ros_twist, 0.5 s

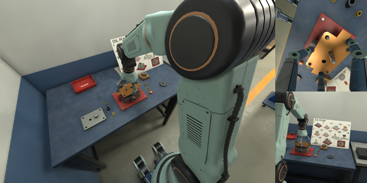R 421 -23 86, -2 0 -100, 100 1 -2, 109, tips 0 -30 150, 68 40 147, -67 39 148. Camera 47 168 554, 55 -36 -76, -55 -84 0

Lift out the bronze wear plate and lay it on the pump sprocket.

twist: {linear: {x: 0.000, y: 0.000, z: 0.013}, angular: {x: 0.00, y: 0.00, z: 0.00}}
gripper: {position: 0.094}
thumb: {thumb_x: 0.000, thumb_y: 0.000, thumb_z: 0.000}
index: {index_x: 0.000, index_y: 0.000, index_z: 0.000}
middle: {middle_x: 0.000, middle_y: 0.000, middle_z: 0.000}
